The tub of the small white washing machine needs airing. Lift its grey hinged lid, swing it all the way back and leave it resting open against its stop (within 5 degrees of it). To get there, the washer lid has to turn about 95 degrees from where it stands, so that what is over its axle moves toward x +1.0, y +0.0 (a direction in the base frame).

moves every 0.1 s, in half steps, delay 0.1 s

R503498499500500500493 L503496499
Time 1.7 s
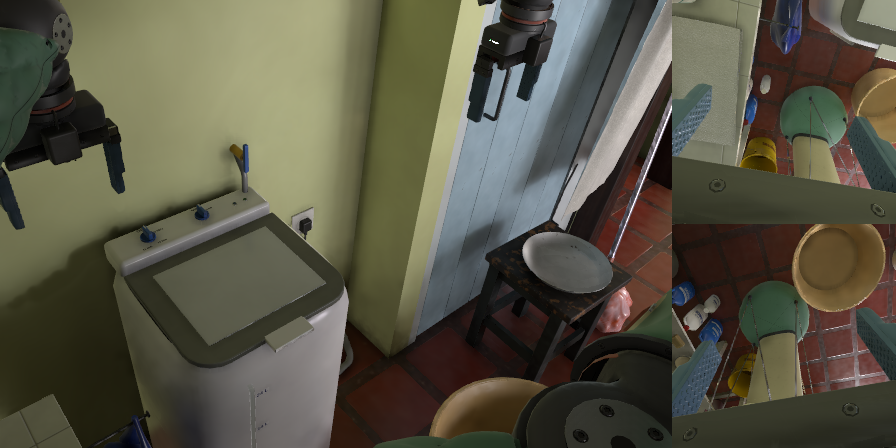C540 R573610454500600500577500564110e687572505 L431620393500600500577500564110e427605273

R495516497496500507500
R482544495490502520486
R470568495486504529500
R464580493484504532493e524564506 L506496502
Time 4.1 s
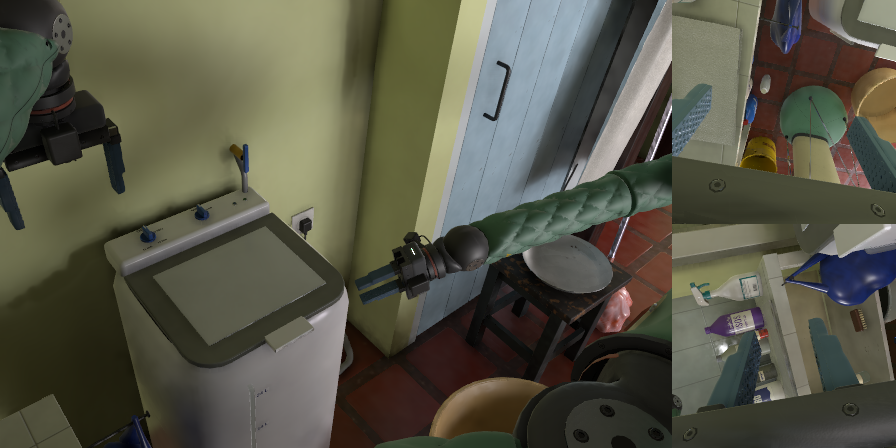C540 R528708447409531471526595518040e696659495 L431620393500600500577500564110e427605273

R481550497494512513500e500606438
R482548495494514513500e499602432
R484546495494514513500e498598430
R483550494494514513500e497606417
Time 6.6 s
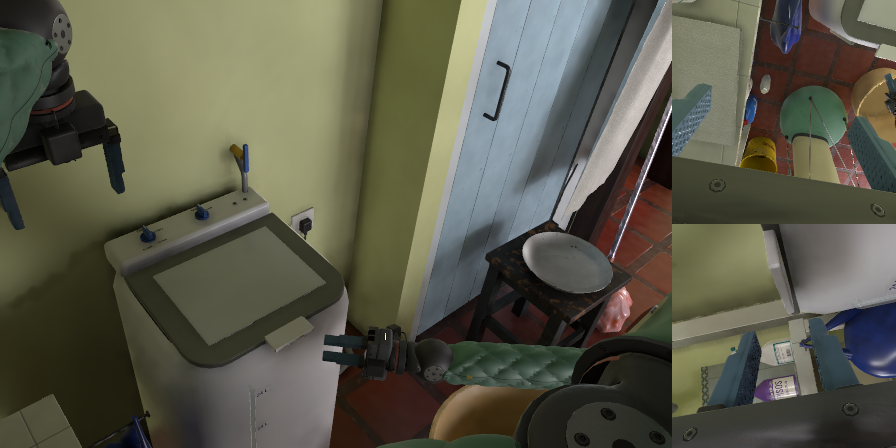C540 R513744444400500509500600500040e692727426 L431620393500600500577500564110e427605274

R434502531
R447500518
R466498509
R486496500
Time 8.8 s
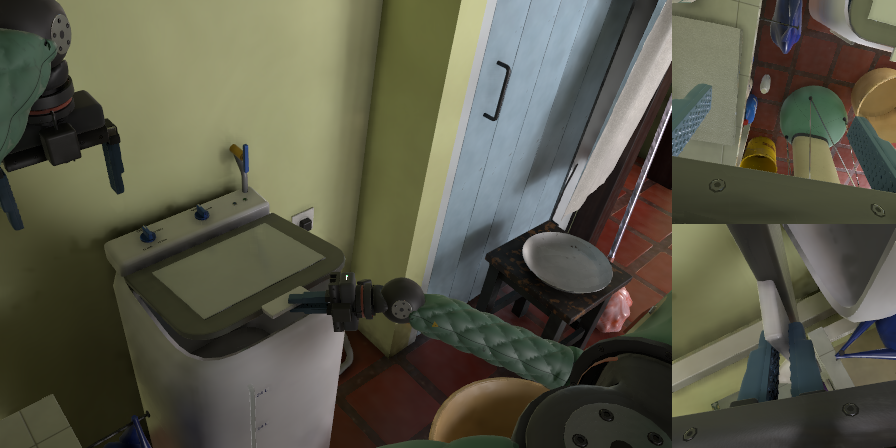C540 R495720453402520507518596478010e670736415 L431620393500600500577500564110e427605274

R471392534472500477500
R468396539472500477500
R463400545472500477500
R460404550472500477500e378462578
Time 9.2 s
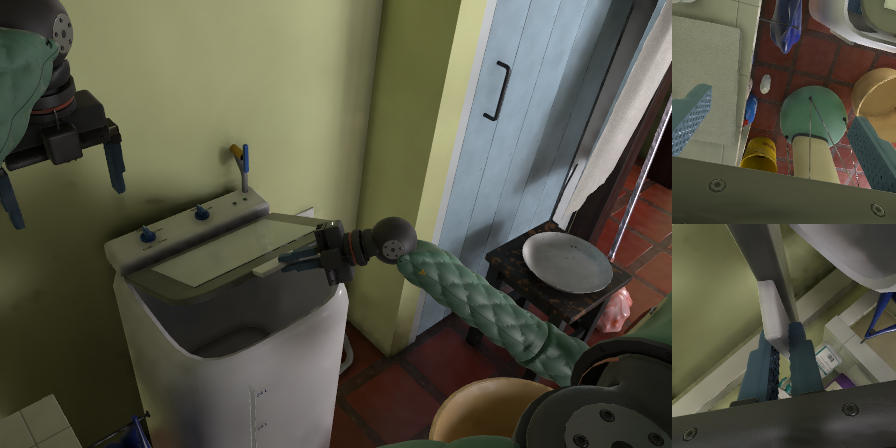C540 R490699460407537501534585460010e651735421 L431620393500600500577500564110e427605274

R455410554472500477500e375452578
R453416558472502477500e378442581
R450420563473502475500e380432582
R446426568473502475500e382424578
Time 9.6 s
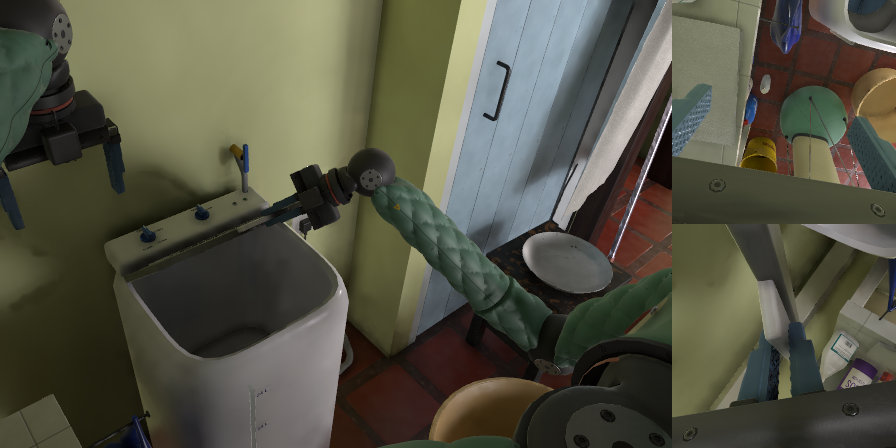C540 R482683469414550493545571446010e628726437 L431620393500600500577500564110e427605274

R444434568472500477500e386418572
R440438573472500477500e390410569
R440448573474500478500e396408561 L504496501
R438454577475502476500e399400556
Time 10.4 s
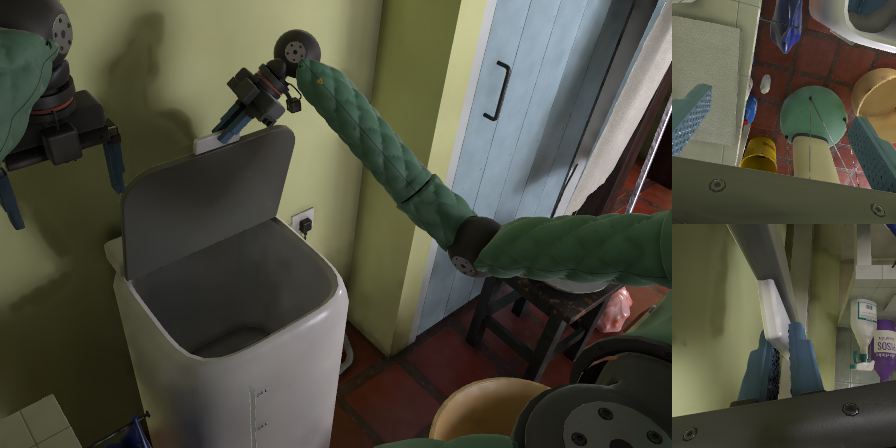C540 R455658501436569466563522425010e587689463 L431620393500600500577500564110e427605274

R439490575478502479500e419366533
R446496568479502481500e424364525
R457500555484500485500
R468504541489500488500
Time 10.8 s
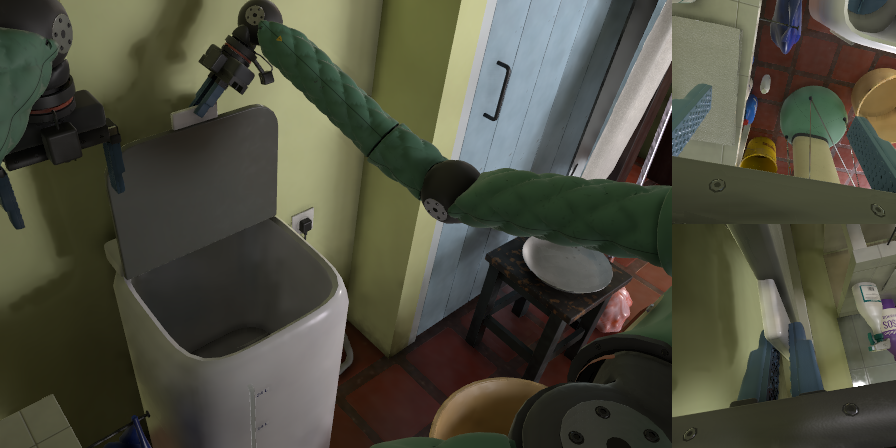C540 R442656517446570454564499423010e570662470 L431620393500600500577500564110e427605274

R480504527492500490500
R489504517497500493500
R497504508
R501502503501500498500
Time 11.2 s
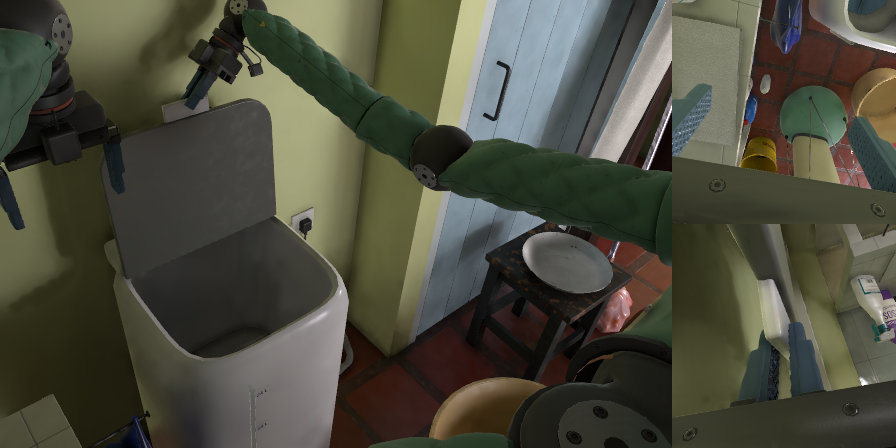C540 R438656522449570449564491424010e564646473 L431620393500600500577500564110e427605273

hold
hold
R501502503501500498530
hold
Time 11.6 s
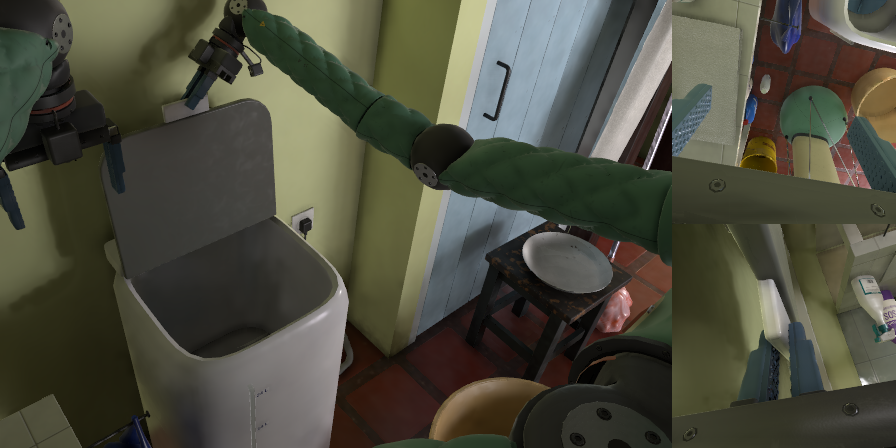C540 R438656522449570450564491423010e563645473 L431620393500600500577500564110e427605274

hold
R502500501
hold
hold
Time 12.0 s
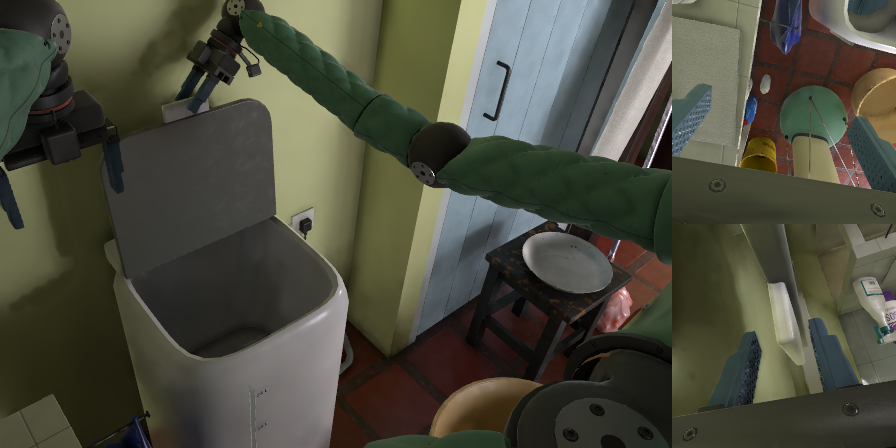C540 R437657523450571450564491423040e563644473 L431620394501600500577500564110e427605274

R511488498500500500505
R517478506
R527466517500500500525
R543452526
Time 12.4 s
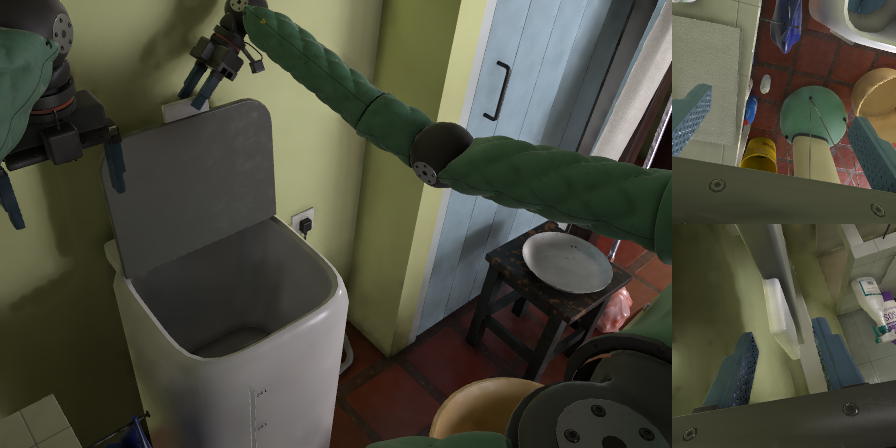C540 R439654524450571450564491423056e564645473 L431620393500600500577500564110e427605273

R558438524499500502540
R576438504499500502540e525516516
R587444480
R588456460e555552519
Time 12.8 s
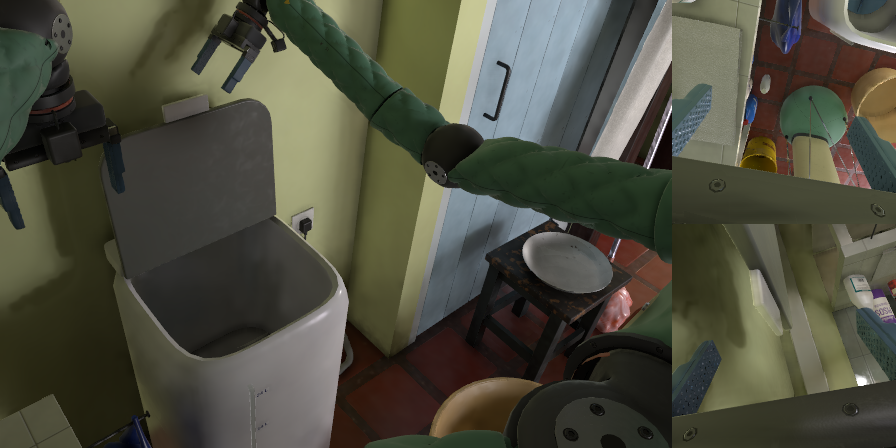C540 R450644528450571450563491423110e570648478 L431620393500600500577500564110e427605273

R580464450e572540533
R566478454e565522535
R546488466e549508527
R525494480e519496515
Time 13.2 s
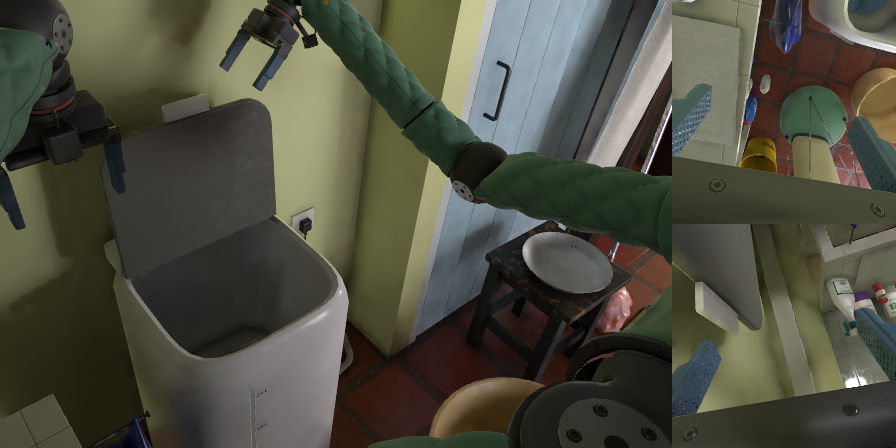C540 R467637518449571451563492423110e586660484 L431620393500600500577500564110e427605273

hold
R502498497 L501498498
hold
hold
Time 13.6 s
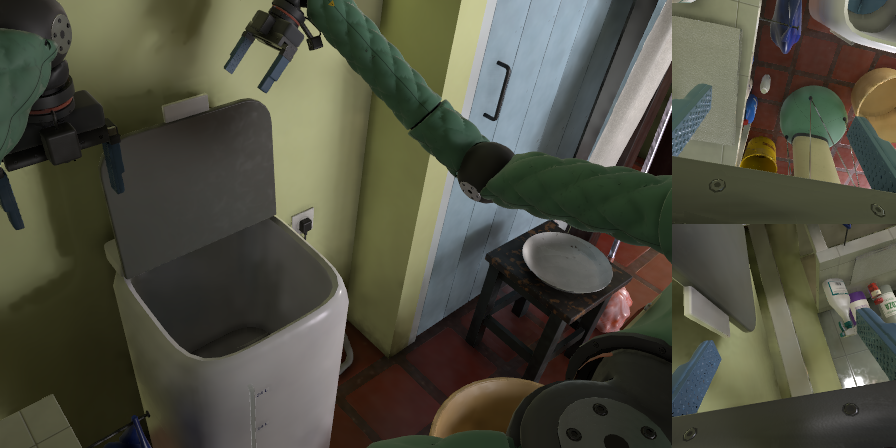C540 R468637516450571450564491423110e590661486 L431620393500600500577500564110e427605273

hold
R506496502
R506496502 L504496501
hold
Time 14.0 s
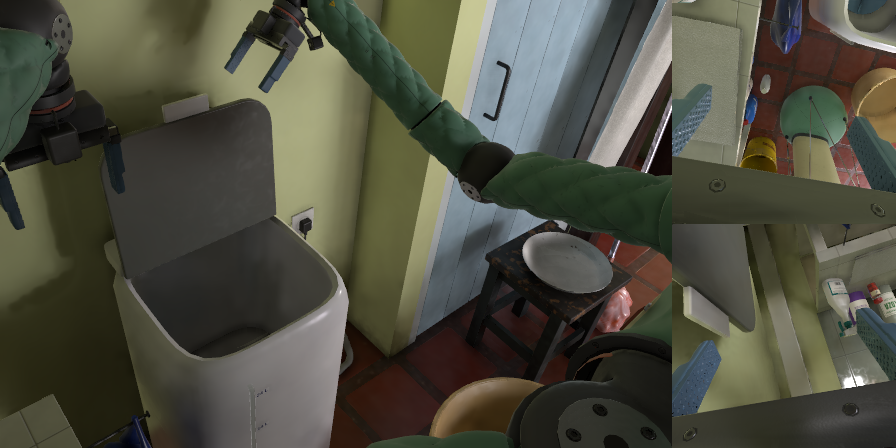C540 R469637516450570450564491423110e590661486 L431620393500600500577500564110e427605273

hold
hold
hold
hold
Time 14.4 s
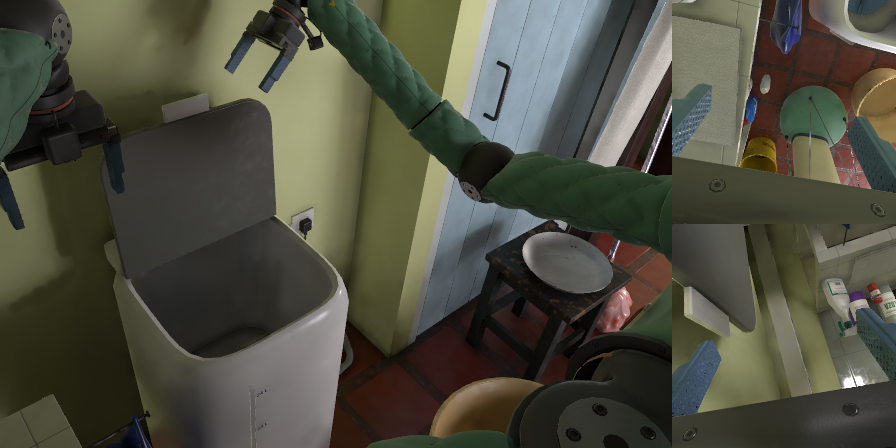C540 R469637516450570450564491423110e590661486 L431620393500600500577500564110e427605273

hold
hold
hold
hold
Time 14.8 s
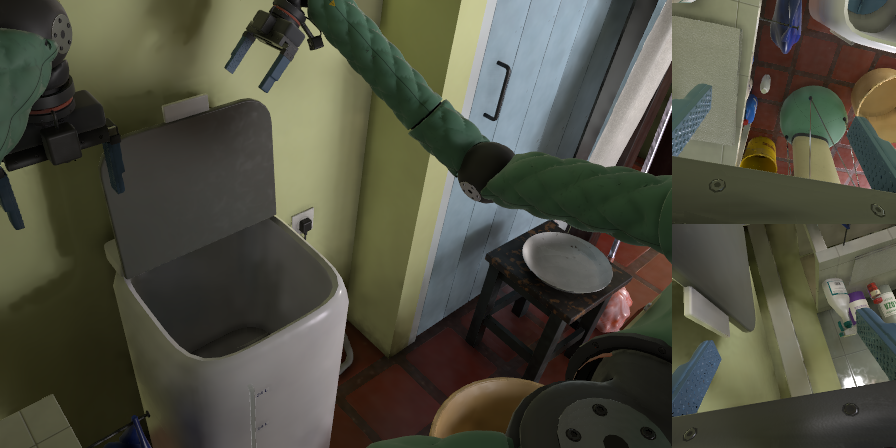C540 R469637516450570450564491423110e590661486 L431620393500600500577500564110e427605273

done
